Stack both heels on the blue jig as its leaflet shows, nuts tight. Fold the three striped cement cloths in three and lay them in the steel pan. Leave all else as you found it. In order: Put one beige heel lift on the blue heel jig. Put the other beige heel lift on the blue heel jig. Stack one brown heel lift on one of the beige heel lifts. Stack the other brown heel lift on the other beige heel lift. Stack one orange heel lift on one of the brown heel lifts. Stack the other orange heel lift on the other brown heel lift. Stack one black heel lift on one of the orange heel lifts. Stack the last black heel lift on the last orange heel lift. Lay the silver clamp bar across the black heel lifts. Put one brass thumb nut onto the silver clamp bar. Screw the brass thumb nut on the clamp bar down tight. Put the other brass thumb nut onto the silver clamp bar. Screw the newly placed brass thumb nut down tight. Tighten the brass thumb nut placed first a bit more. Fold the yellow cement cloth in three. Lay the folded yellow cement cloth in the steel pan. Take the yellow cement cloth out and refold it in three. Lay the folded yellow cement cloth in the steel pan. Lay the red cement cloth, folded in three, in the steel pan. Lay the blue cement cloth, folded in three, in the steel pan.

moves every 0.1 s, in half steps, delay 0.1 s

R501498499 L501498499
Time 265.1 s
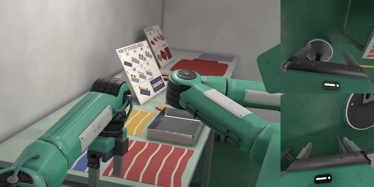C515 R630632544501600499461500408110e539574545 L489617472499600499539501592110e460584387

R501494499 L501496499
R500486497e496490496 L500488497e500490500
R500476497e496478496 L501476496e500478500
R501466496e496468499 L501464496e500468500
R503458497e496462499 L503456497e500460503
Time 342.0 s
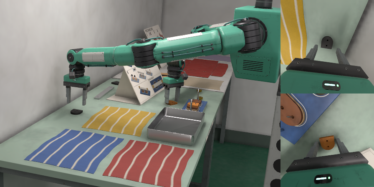C515 R554652767500600500425500433062e596573847 L439642711501600500404501528065e513570657

hold
hold
hold
R503500500500500500472
hold
hold
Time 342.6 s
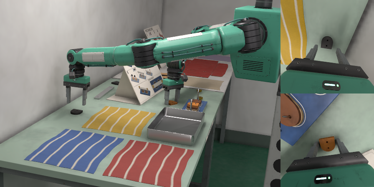C515 R554653767500600500425500433055e596573847 L439642711501600500404501528065e513570657

hold
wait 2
R501490499
R501478499
R504460498500498500500
R510448498500494500500
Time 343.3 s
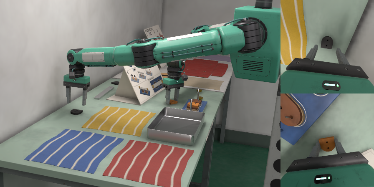C515 R554650767500600500426500433049e596571848 L439642711501600500404501528065e513570657

R518438495501486501500
R528436491501478501500
R539442488500472500500
R551452484500468500500e502468510
R563468483500466500500e502474507
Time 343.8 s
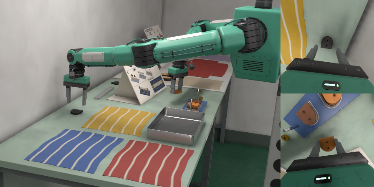C515 R560636765499600500436500423049e596564850 L439642711501600500404501528065e513570657

R573480481501466499500
R577492479501468499500
R580500479500468500500
R569510483500474500500
R552516486500480500500
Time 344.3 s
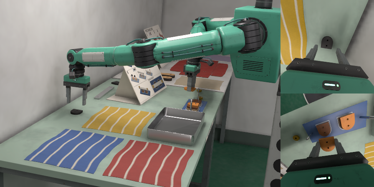C515 R580632760499600500465500406049e596561851 L439642711501600500404501528065e513570657

R531524491501488499500
R515528495
R506524500
R503514500
R503506500
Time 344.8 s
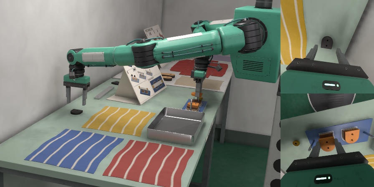C515 R586638758500600500472500404049e596565849 L439642711501600500404501528065e513570657

hold
hold
R501500501
R501502501
R501508501499498499500
R501512501
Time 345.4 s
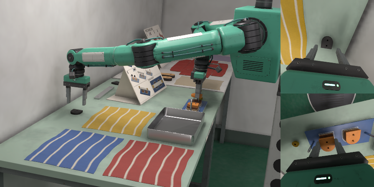C515 R586639759500600500472500404049e596566849 L439642711501600500404501528065e513570657

R501516501
R501518501
R501516501
R501512499
R501506499
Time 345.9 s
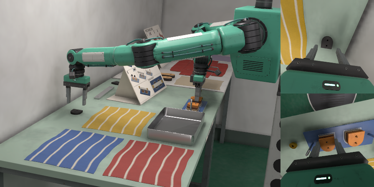C515 R586643759500600500473500404049e597569850 L439642711501600500404501528065e513570657

hold
hold
R503498500500500500510
hold
hold
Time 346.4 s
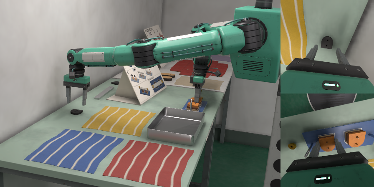C515 R586644759500600500473500404059e597569849 L439642711501600500404501528065e513570657

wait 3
R501490501 L503500500500500500497
R501476501 L504506498500500500496
R501456501 L504512498
R500440503500504500500 L504516498
R498438514500510500500 L504518498500498503500
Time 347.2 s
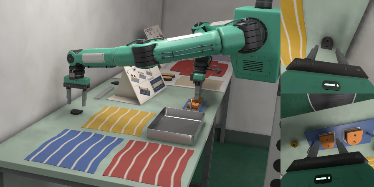C515 R585638759500600500473500404059e597564851 L439644711501600500404501528061e513571658

R498446523500518500500 L506520497
R495462531499526501500 L504520498500500500497
R494478538500532500503 L503520500500500500497
R493486543500536500500e542484531 L503516500
R493488543500538500500 L503512500
